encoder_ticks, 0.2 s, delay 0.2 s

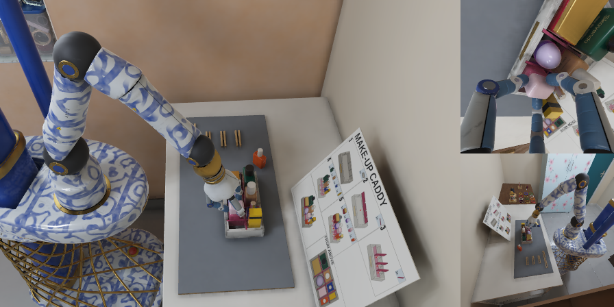R joints -3 14 -4 125 16 22 -30, 501 18 82, 34 8 -94, 91 24 35, 32, tips 0 -23 146, 21 12 146, -21 12 146. Torso joints 461. Base. Camera 592 -624 1049, -11 65 -76, 98 18 2
2014,2209,2004,3473,2233,2295,1709,32,0,-23,146,21,12,146,-21,12,146,461,0,0,2048

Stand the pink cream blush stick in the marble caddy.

2022,2223,2012,3478,2245,2275,1696,17,0,-16,143,10,7,142,-10,8,142,461,0,0,2048
